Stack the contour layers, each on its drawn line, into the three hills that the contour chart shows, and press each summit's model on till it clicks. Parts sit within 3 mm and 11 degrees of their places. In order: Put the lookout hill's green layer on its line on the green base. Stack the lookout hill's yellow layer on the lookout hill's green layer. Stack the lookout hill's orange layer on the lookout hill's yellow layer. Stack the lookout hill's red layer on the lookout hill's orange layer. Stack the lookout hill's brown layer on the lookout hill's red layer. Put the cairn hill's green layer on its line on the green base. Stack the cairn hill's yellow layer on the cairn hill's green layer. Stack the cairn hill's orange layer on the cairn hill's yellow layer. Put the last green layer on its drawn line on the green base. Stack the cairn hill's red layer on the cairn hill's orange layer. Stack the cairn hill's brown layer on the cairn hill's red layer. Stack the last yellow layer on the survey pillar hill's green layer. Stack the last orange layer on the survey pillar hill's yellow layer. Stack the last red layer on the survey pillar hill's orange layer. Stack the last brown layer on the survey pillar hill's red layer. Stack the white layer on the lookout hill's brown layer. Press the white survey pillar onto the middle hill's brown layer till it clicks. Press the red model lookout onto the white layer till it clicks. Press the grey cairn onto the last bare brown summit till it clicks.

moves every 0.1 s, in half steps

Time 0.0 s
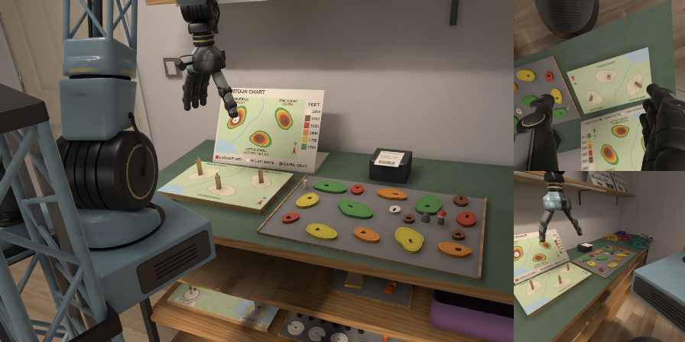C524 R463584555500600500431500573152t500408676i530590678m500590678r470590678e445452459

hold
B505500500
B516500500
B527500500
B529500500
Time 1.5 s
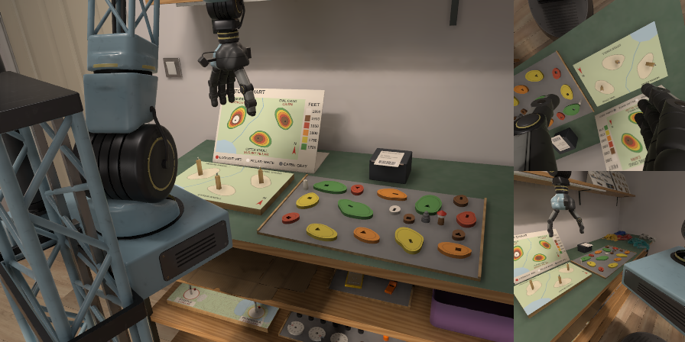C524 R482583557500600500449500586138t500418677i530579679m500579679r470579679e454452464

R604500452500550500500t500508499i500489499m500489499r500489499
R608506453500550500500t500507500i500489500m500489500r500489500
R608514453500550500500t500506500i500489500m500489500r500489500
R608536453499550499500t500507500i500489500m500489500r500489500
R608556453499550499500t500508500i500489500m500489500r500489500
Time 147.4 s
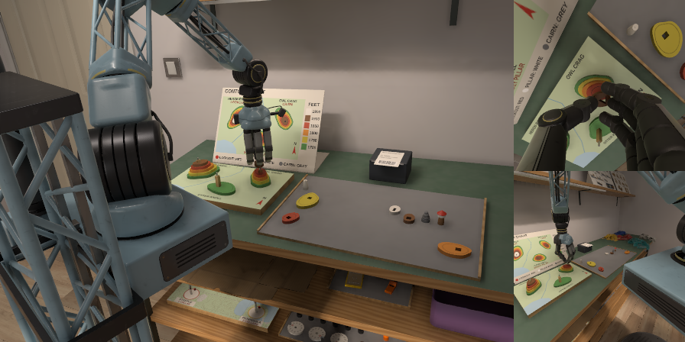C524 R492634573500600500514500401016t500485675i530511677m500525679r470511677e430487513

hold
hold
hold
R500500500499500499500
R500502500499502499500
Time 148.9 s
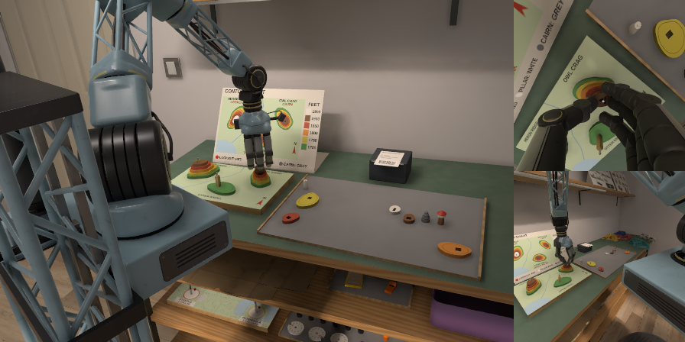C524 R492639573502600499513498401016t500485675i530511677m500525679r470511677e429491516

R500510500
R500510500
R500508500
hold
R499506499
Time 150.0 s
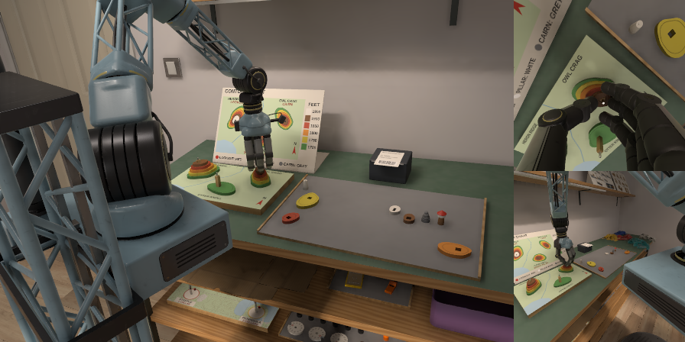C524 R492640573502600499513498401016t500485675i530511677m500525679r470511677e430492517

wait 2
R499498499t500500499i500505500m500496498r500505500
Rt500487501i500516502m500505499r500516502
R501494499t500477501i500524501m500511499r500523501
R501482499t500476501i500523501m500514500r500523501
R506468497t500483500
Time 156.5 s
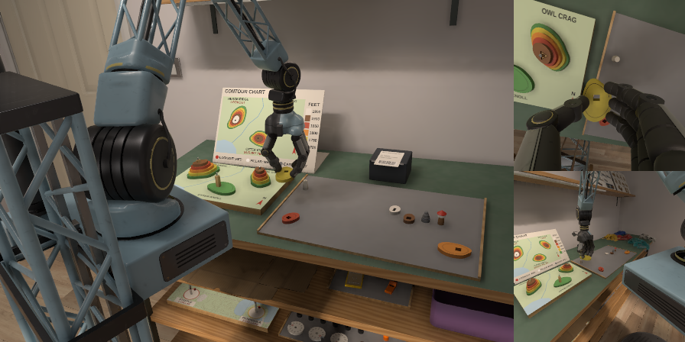C524 R511631547500600501598500479033t500470676i530516678m500527678r470524678e462472496

R375466548497426500500
R375488548497426500500
R375496548500426500500
R375498548501426501500
R378502548501426501500
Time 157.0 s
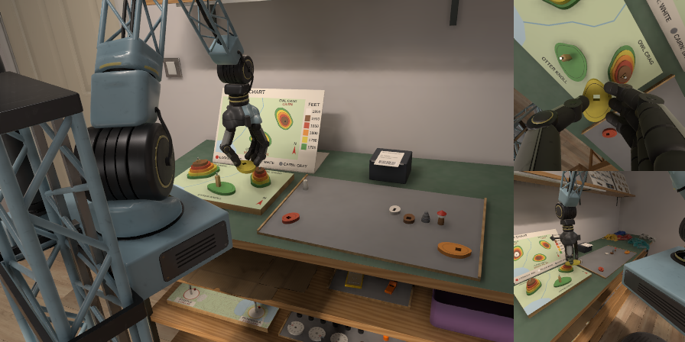C524 R480628559501600501590499543033t500470676i530516678m500527679r470524678e451468493

R385512546499428501500
R396522540499434501500
R423528530499450501500
R450526519501468501500
R476516508501484501500
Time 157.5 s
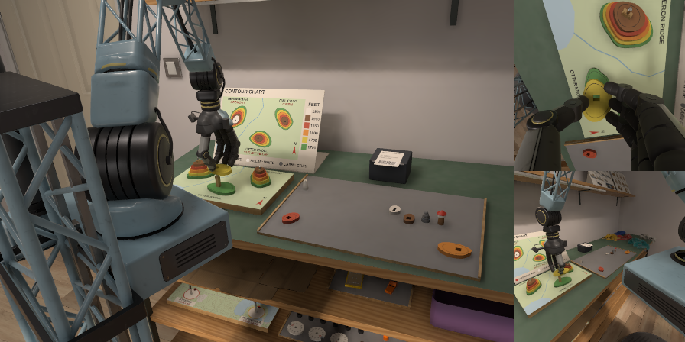C524 R459633567500600500562500578033t500470676i530516678m500527679r470524678e445472498

hold
hold
hold
R503502500
hold
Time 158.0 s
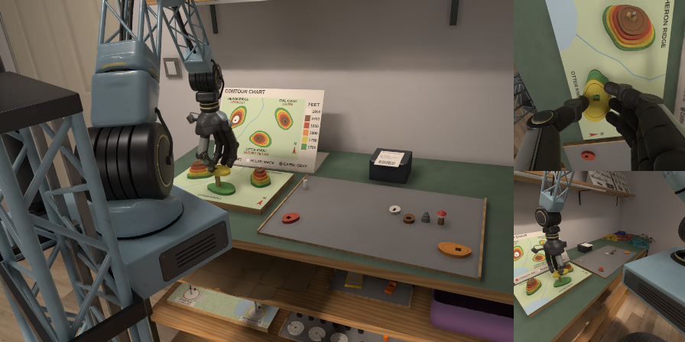C524 R459634567500600500562500579033t500470676i530516678m500527679r470524678e446472498

R503506500
R501508499
R501512499
R501512499
R500512500
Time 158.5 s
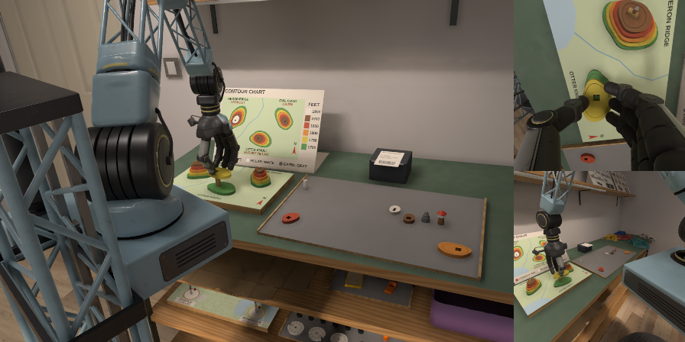C524 R459636567500600500562500579033t500470676i530516678m500527679r470524678e446473500

R500512500
R500512500
R501512499
R501508499
hold
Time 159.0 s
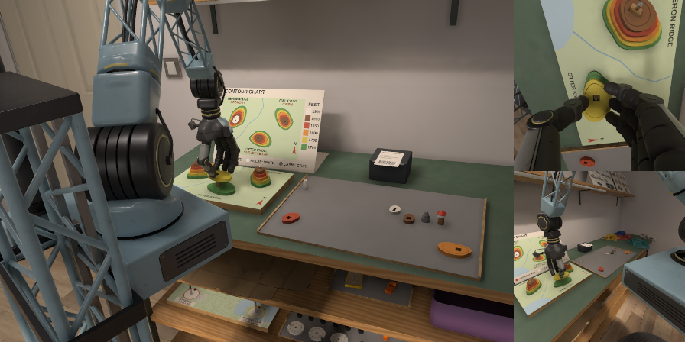C524 R459639567500600501562500579033t500470676i530516678m500526679r470524678e447475502

R501502499
hold
hold
R501512499
R501526499
R501538499
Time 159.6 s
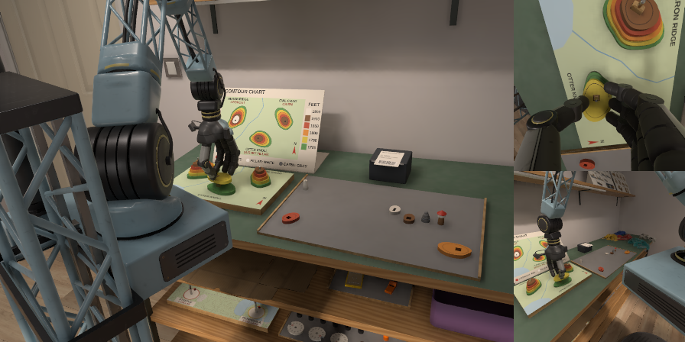C524 R459642567500600501562500579033t500470676i530516678m500526679r470524678e447476503

R501538499
R501530499
R501518499
R501508499
hold
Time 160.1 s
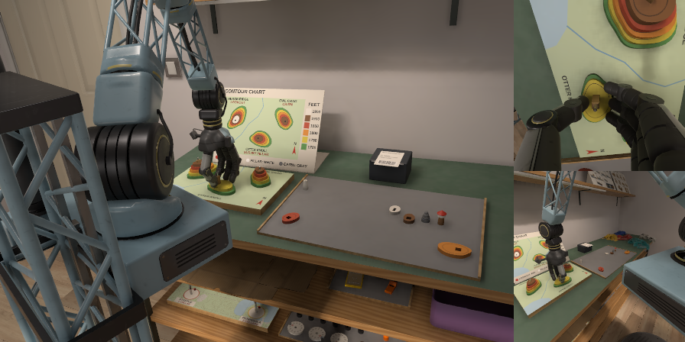C524 R459648567500600501562500579033t500470676i530516678m500526678r470524678e448480507

hold
Rt500507498i500498499m500496499r500497499
R501500499t500502498i500506499m500501499r500502499
Rt500496500i500514500m500505500r500508500
R501496499t500494500i500516500m500507500r500510500
R500484500t500493500i500513500m500506500
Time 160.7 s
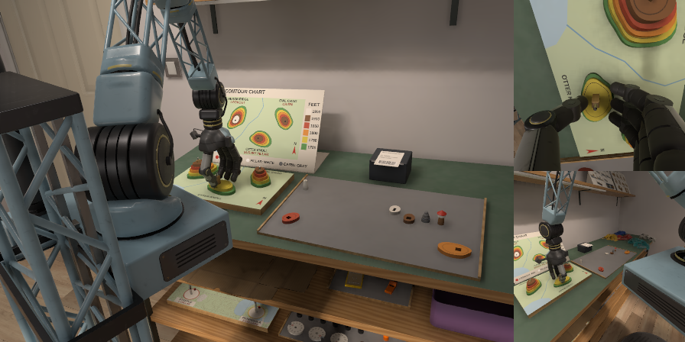C524 R459647567500600501562500579041t500467676i530529678m500531678r470531678e448480507

R500466500t500496500i500507500r500504500
R501436499
R508416494
R529424480
R555450464
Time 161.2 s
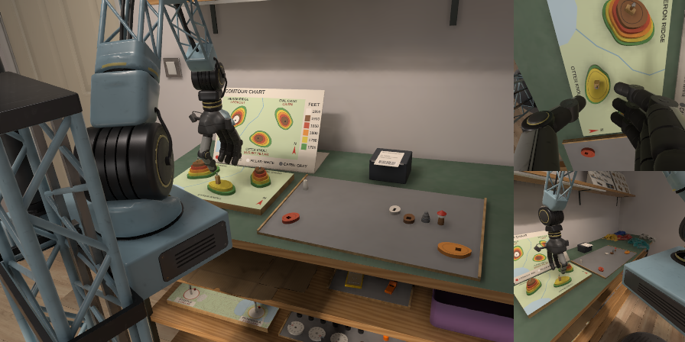C524 R463631564500600501562499579046t500464676i530533678m500533678r470533678e447471497

R587478444500498500500
R606494429
R615500421499496501500
R617500420e559488468
R617500420499496499500e555488466
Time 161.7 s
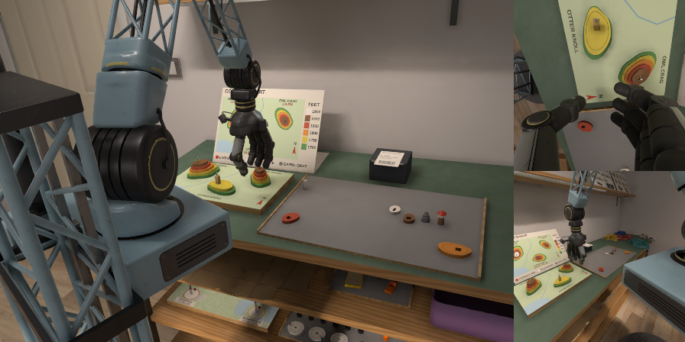C524 R487630548499600501560500580046t500464676i530533678m500533678r470533678e462465487

R615498419
R618500418499498499500
R618500418500498500500
R617500420500496500500
R617500420
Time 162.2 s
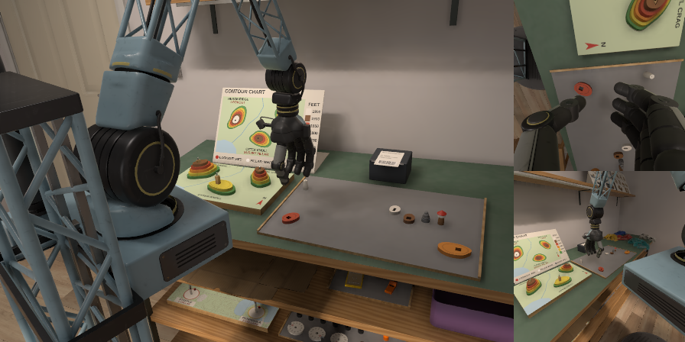C524 R519630526500600501557499582046t500464676i530533678m500533678r470533678e478464477

R618500421499498499500
R618500421499498499500
R617500420499496499500
R617502417
R618500418500496500500
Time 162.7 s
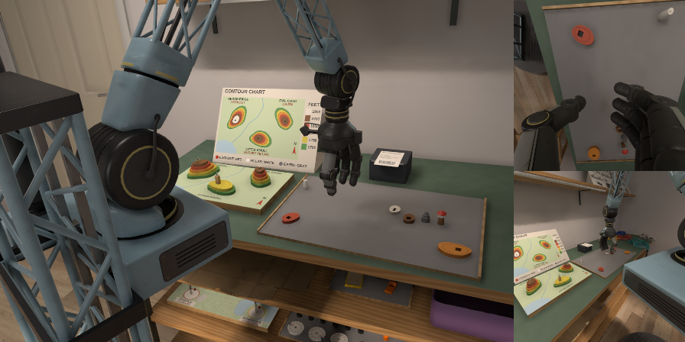C524 R549630505500600500555500584046t500464676i530533678m500533678r470533678e495465467

R617500420
R617500420500498497500
R615502421499498499500
R618500421499496499500
R618502418
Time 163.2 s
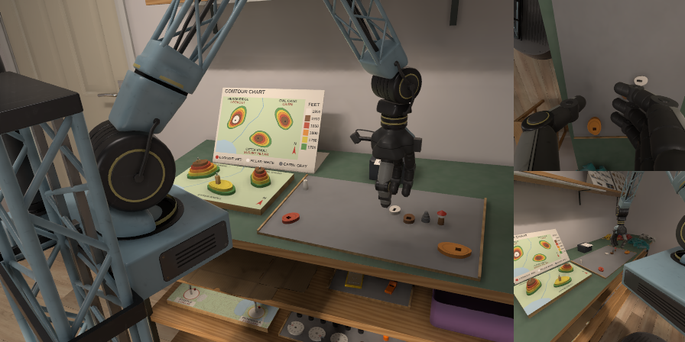C524 R579630485500600500552500585046t500464676i530533678m500533678r470533678e511471456

R617512420501498499500
R615528421501498499500e571548467
R610548424501496499500
R599560433
R573552450500498497500
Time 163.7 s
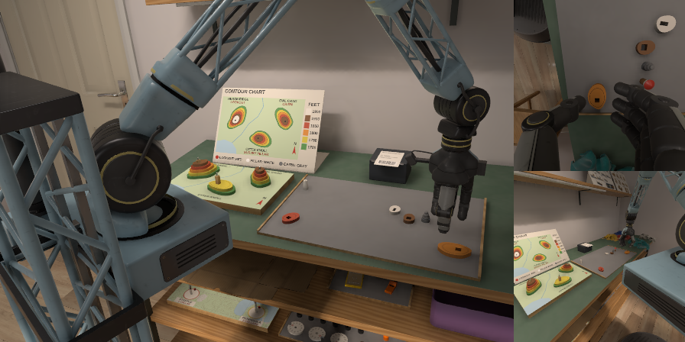C524 R604638468500600501550499586046t500464676i530533678m500534678r470533678e530484447

R545536468
R519516488
hold
R500500500
hold
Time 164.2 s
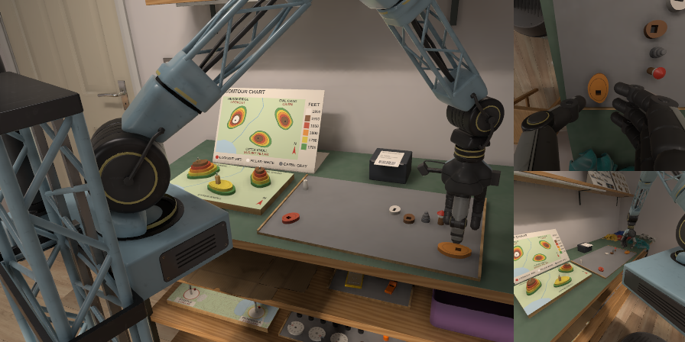C524 R611643464501600501550499587046t500464676i530533678m500534678r470533678e535488445

hold
hold
R500512500500496500500t500501500i500498500m500498500r500498500
R500526500500494500500t500505500i500496500m500496500r500496500
R500540500499494501500t500503500i500499500m500499500r500498500
R500542500500494500500t500501500i500499500m500499500r500499500
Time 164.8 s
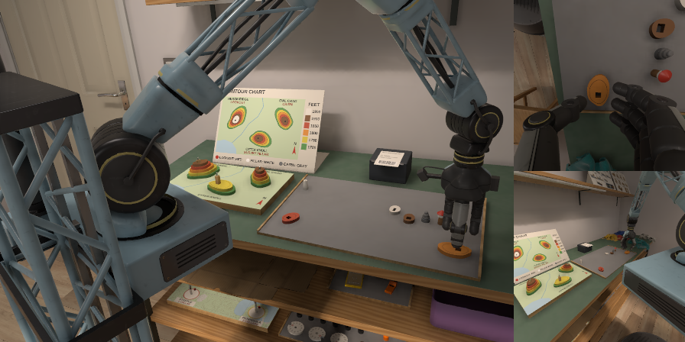C524 R611648464500600500548500588041t500467676i530531678m500531678r470531678e537491445

R499536501t500502500i500498500m500498500r500498500
R500528500500498500500t500503500i500498500m500498500
R500516503t500501500i500499500m500499500
R499510501t500501500i500499500m500499500
R500504500
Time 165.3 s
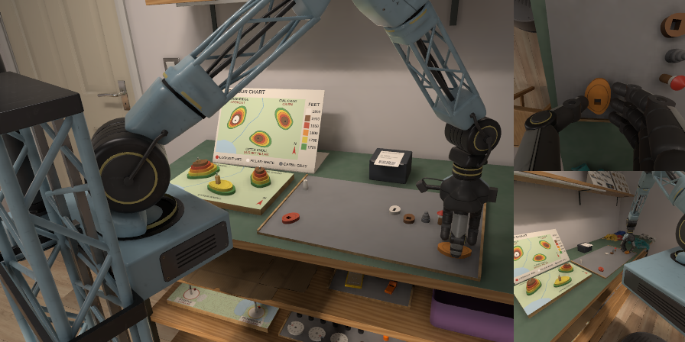C524 R611654464500600500546500589037t500469676i530530678m500530678r470529678e540495446

hold
hold
hold
Rt500503500i500497500m500497500r500496500
Rt500504500i500495500m500495500r500495500
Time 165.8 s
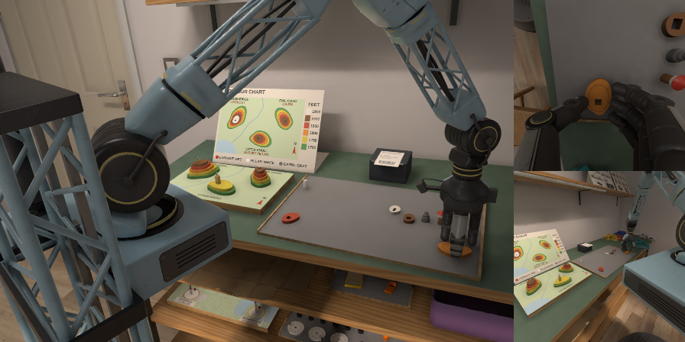C524 R611654464500600500546500589036t500469676i530529678m500529678r470528678e540495446

Rt500504500r500495500
Rt500504500i500495500m500500501r500495500
R500502500t500504500i500496500m500501500r500495500
Rt500504500i500496500r500495500
Rt500504500i500495500r500495500
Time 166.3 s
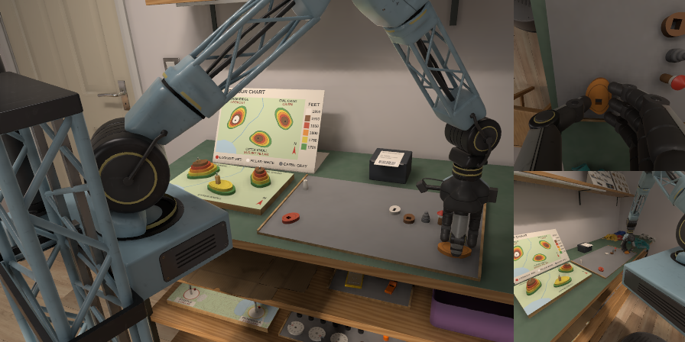C524 R611654464500600500546500589029t500474676i530523678m500527678r470520678e540495446

Rt500504500i500501500r500495500
Rt500504500i500501500r500495500
Rt500499500r500495500
Rt500499500r500498500
R499502501t500502499i500498499m500498499r500498499
Rt500506498i500496499m500497499r500497498
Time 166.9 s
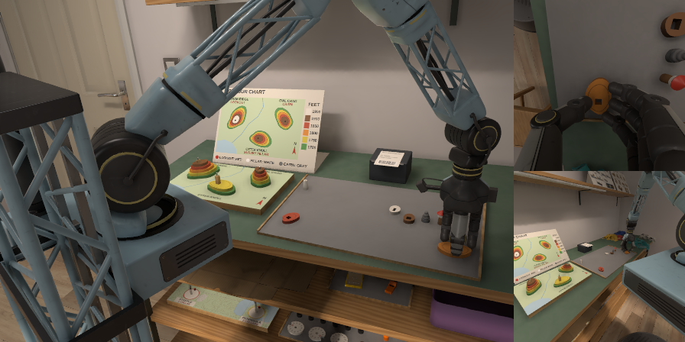C524 R611654464500600500546500589027t500476675i530522678m500526678r470516679e540495446

Rt500508498i500495499m500496499r500496498
R500502500
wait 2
R499484501500498500500
R493464505500496500500
R474432517501484499500
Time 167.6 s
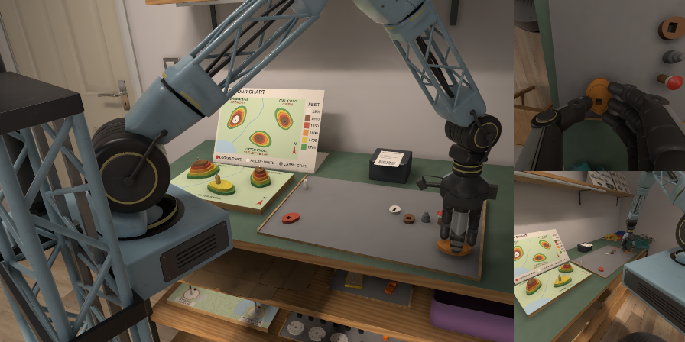C524 R611652464500600500545500589025t500476676i530523678m500524677r470516678e538493446

R451408533501470499500
R424398550500454500500
R404406564499444501500
R394436571499440501500
R390464573499438501500
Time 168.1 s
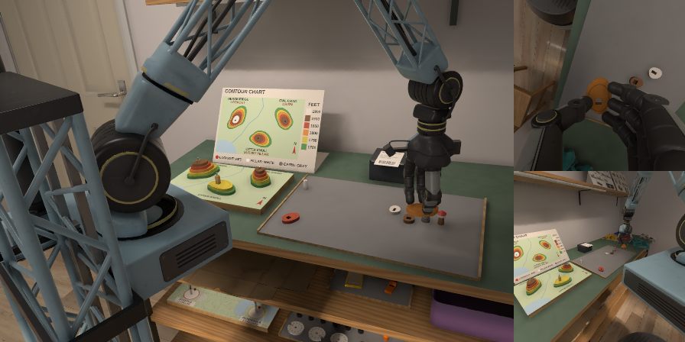C524 R594631475501600501512499599025t500476676i530522678m500524677r470516678e520474444

R389488574499438501500
R389496574500440503500
R389500574500440503500
R390500573499440501500
R390500576499438501500
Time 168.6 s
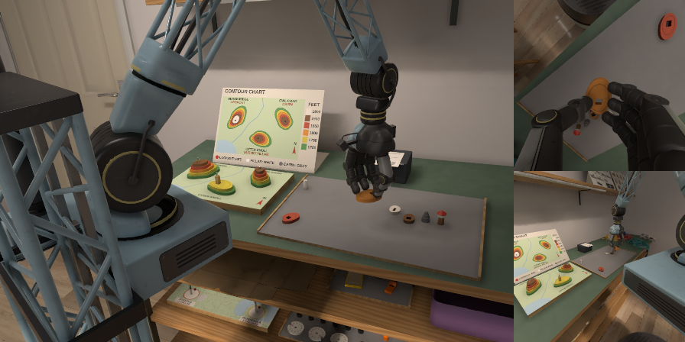C524 R563628496501600500455500589025t500476676i530522678m500524677r470516678e510467449

R389498574499438501500
R387500573500440503500
R389500574501440501500
R389500574501440501500
R390500573500440500500
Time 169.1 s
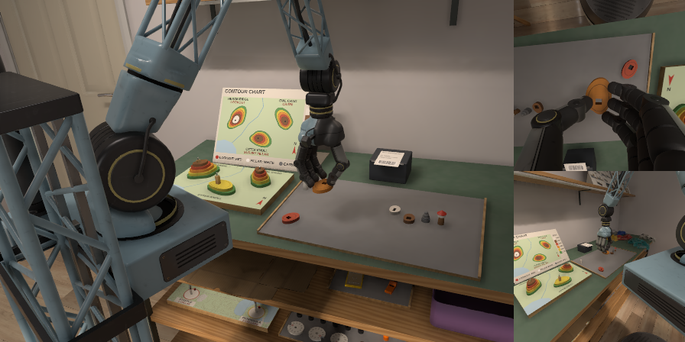C524 R535628514501600500415501553025t500476676i530522678m500524677r470516678e502465456

R390500573499440501500
R389500574499440501500
R389500574501440501500
R390498573501438501500
R390498573501438501500e478510545
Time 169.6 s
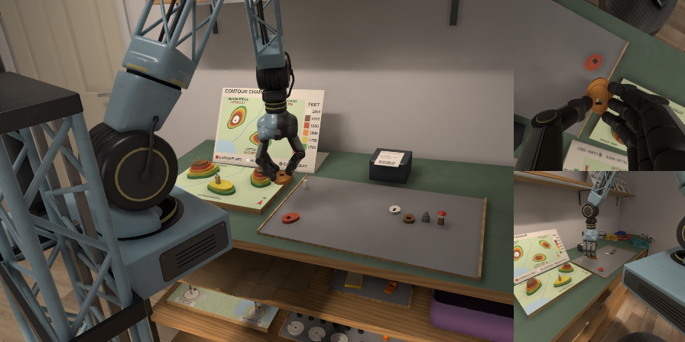C524 R506628533501600499400501502025t500476676i530523678m500524677r470516678e495465465

R391500574500440500500
R390500576500440500500
R389500574501440501500
R390500573501440501500
R391502571501440501500
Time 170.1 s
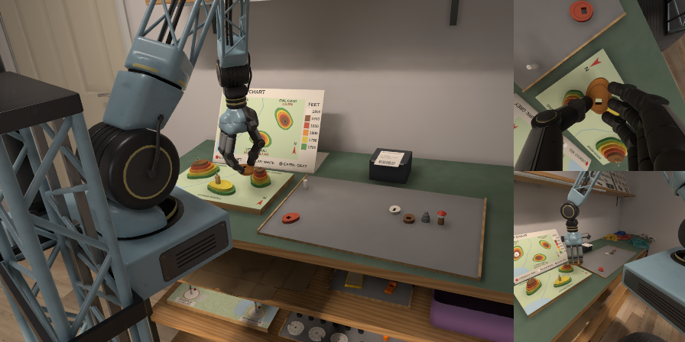C524 R479628551501600500413501451025t500476676i530522678m500524677r470516678e490470479

R397512568500442500500
R408522562500446500500
R431528545501458501500
R456526530501472501500
R482516511
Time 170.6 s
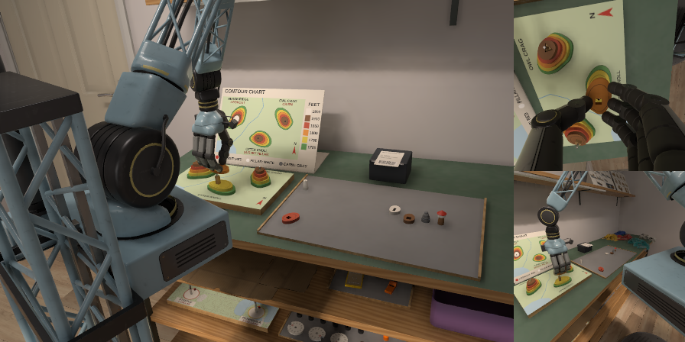C524 R458633565501600500440500420025t500476676i530522678m500524677r470516678e488479492

R494506503501496501500
hold
hold
hold
hold
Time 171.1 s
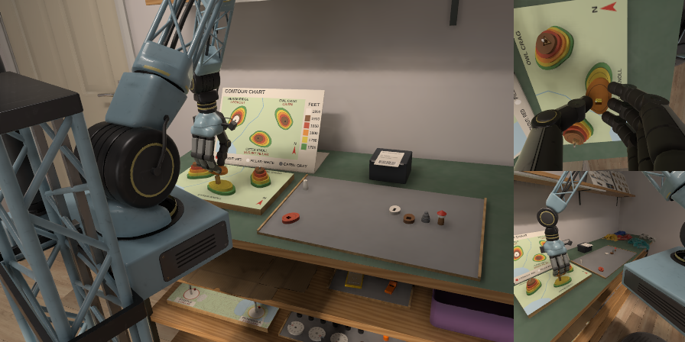C524 R457634565500600500441501419025t500476676i530522678m500524677r470516678e488479493

R500502500500500497500
R500504500
R499508501
R503510500
R503510500
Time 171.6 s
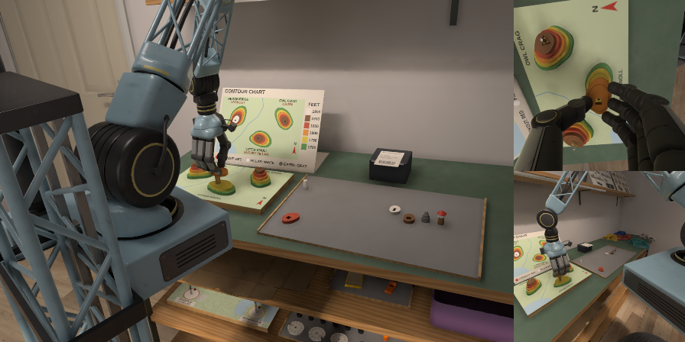C524 R458635566502600500441501419025t500476676i530522678m500524677r470516678e488480494

R500510500
R500510500
R500512500
R500512500
R499510499
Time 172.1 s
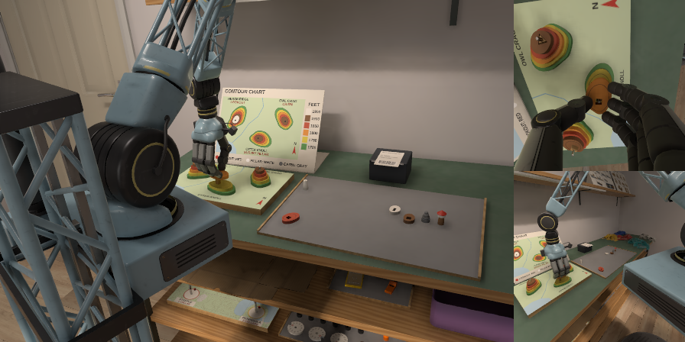C524 R457638566502600500441501419025t500477676i530523678m500525677r470516678e488482496

R499510499
R500512500
R500512500
R500510500
R500510500
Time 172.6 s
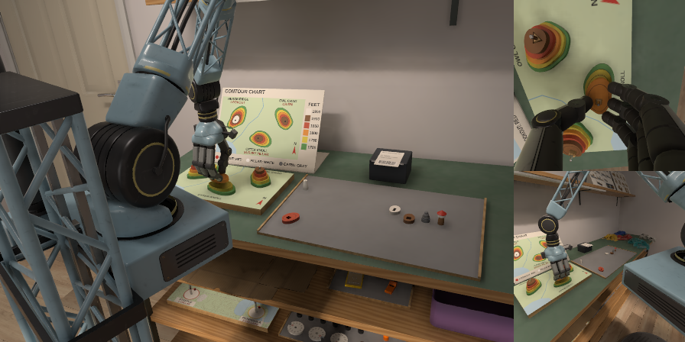C524 R457641566502600500441501419025t500476676i530523678m500525677r470516678e488483498

R500510500
R500510500
R500510500
R500512500
R500512500
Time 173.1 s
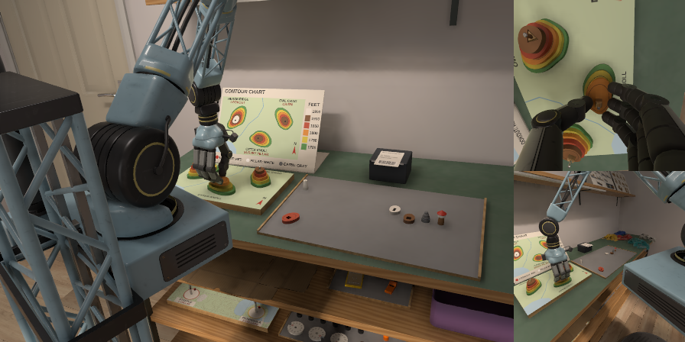C524 R457644566502600500441501419025t500477676i530523678m500525677r470516678e487485499

R500510500
R500508500
hold
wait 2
Rt500505498i500497499m500499500r500498499
R500498500t500497499i500504499m500505500r500507499
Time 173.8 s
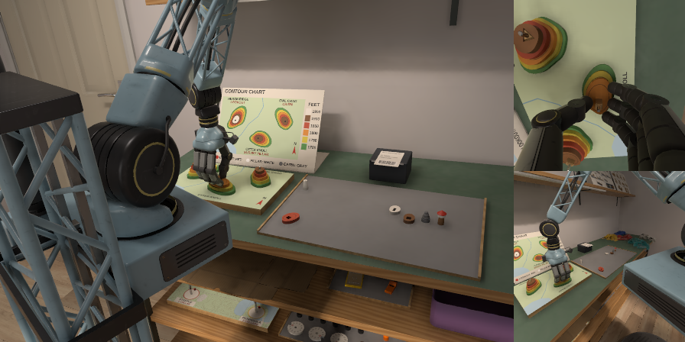C524 R457645566502600500441501419025t500477676i530523678m500525677r470516678e487486500

Rt500487500i500512500m500511501r500511500
R500494500t500484501i500512500m500512501r500518500
R501482499i500512500r500517500
R501466499t500492500
R505442494m500502500r500506500
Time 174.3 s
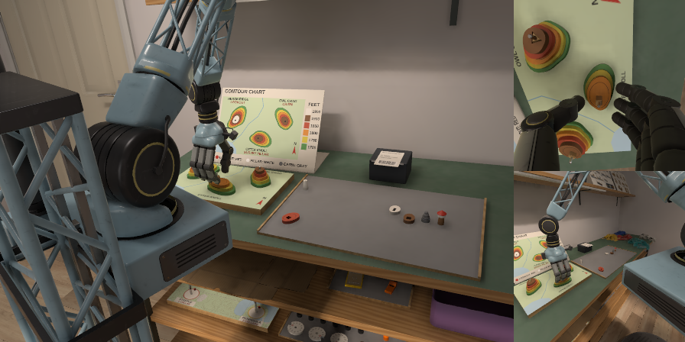C524 R457640565502600500441501419052t500461676i530537678m500536678r470536678e487483498

R514426485500504500500i500501500
R538436464500508500500
R564462439499512501500
R588486418499516501500
R603496405499518501500
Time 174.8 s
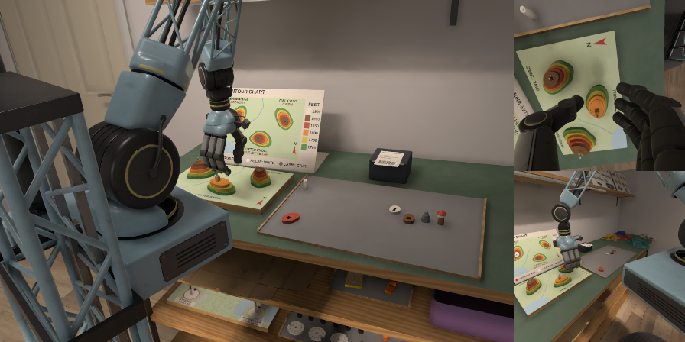C524 R472629552502600500434501425053t500460676i530538678m500537678r470537678e491473482

R609500396499518501500
R611504396499518501500
R610514397499518501500
R609528399500518500500
R603548405500518500500
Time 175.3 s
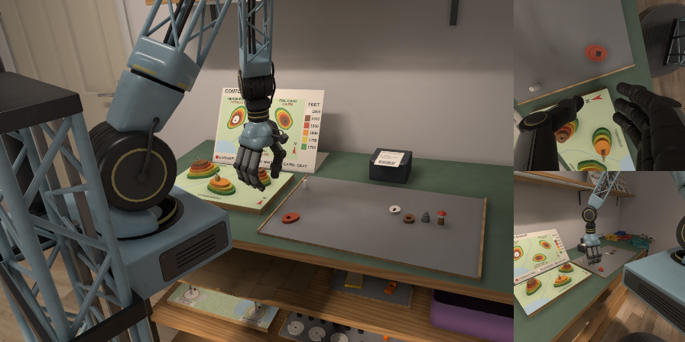C524 R500633527501600501423501436054t500460676i530538678m500537678r470537678e501467464

R593558414500516500500
R568552435500512500500
R542536457499508499500
R519516482499504499500
hold
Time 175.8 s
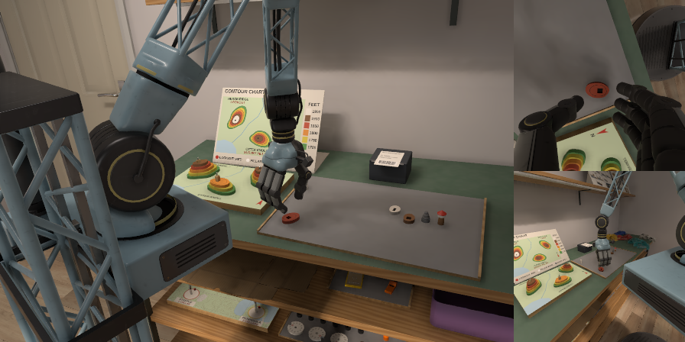C524 R512643515500600500418500443054t500460676i530538678m500537678r470537678e509471460

R501500501
hold
hold
R500512500t500503500i500497500m500496500r500497500
R501526499t500502500i500499500m500498500r500499500
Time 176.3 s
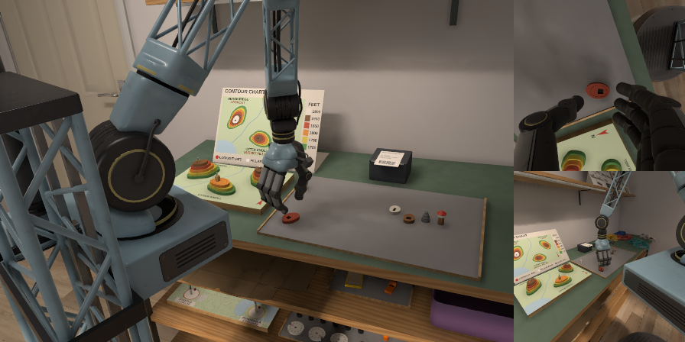C524 R512644515500600500418500442051t500461676i530536678m500536678r470536678e509472461

R503540500500502500500t500505499i500498499m500497499r500498499
R501542501t500502500i500498500m500498500r500498500
R500536500i500499500r500499500
R500526500t500503500i500498500m500497500r500498500
R500518500t500501500i500498500m500499500r500498500
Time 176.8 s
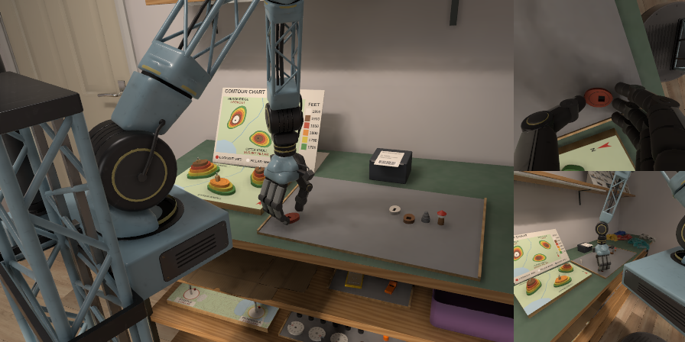C524 R513653515500600500418500443045t500464676i530534678m500533678r470534678e512477469

R500512497t500502500i500499500m500499500r500499500
Rt500500501i500499500m500501500r500499500
hold
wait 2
Rt500502500m500498500
Rt500506500i500496501m500494500r500496501
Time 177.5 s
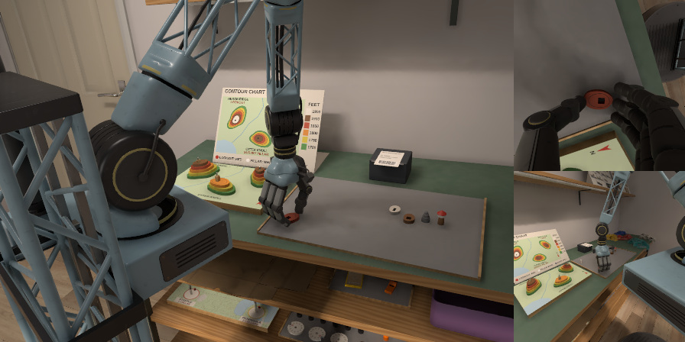C524 R513654515500600500418501443045t500465676i530533678m500533678r470533678e511478470

Rt500509500i500492501m500491500r500492501
Rt500506500i500489500m500490500r500489500
Rt500506500i500494500m500494500r500494500
Rt500506500i500494500m500494500r500494500
Rt500503499i500499500m500498499r500499500
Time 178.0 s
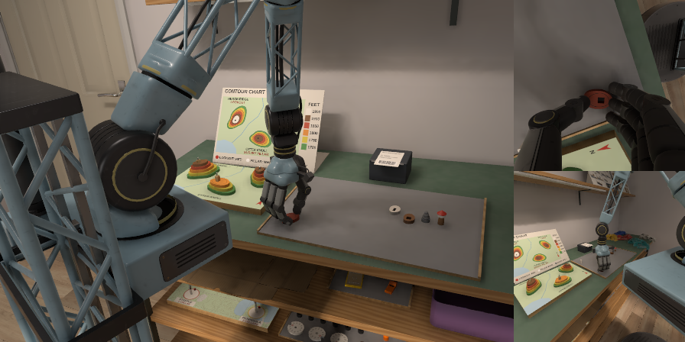C524 R513654515500600500418500443031t500472677i530524678m500527679r470524678e512478470

Rt500506498i500498499m500496499r500498499
Rt500508497i500498499m500494498r500498499
R500502500t500509497i500498499r500498499
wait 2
R499484501
R492462506500504500500
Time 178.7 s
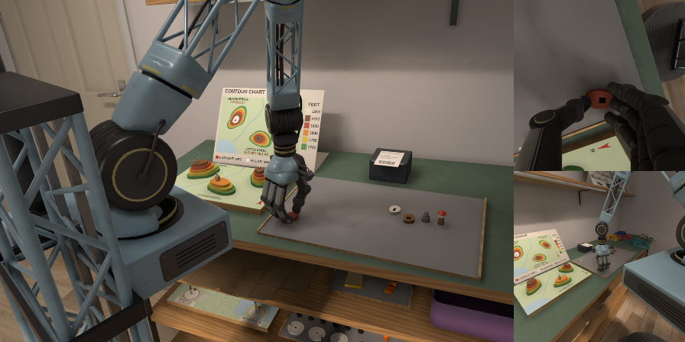C524 R513652515500600500418500443032t500474676i530521677m500529679r470521677e512477469

R478430521500516500500
R458410537500530500500
R436402561500544500500
R417410579500552500500
R409438585500556500500
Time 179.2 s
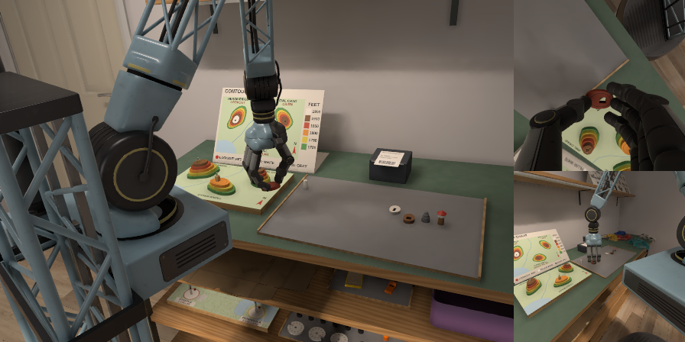C524 R498630528501600501404501473031t500474676i530521677m500529679r470521677e497465464

R410466583499554501500
R413488580500552503500
R416496580501552501500
R416500577500552500500
R414498579500552500500
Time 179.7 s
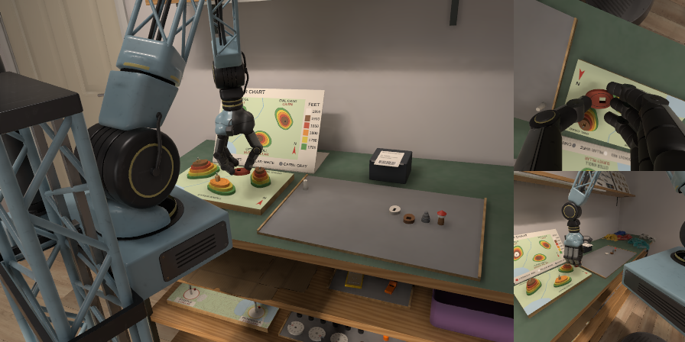C524 R477628548501600500402501519031t500474676i530521677m500529679r470521677e482465478

R416504580501552501500
R418514577503552500500
R427524568503548500500
R446528551501536499500
R469524528500522500500
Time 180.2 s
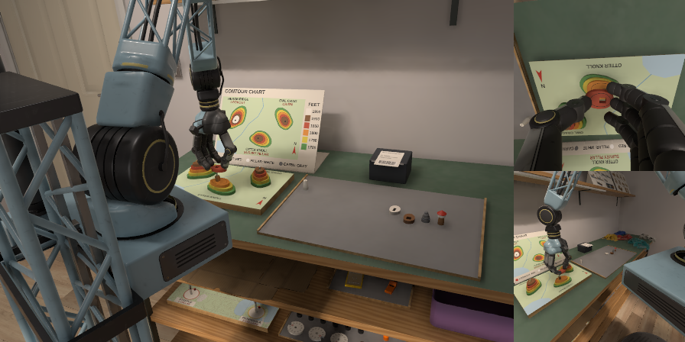C524 R459632565501600500417501556031t500474676i530521677m500529679r470521677e469471493

R488512510
R497502503
hold
hold
hold
R503502497504500501500
